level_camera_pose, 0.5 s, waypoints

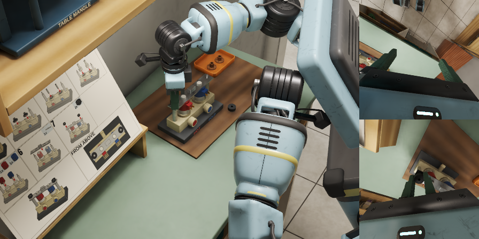R -20 974 1034, 0 100 -1, -8 1 100, 23. L 169 809 670, 0 100 0, -26 0 -97, 110. Base. Camera 1110, 0 71 70, 100 1 0
R495744509500600499492501600023 L542702417500600500474500403110 B500500500

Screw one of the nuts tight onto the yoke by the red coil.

R495744508500600499485501599038
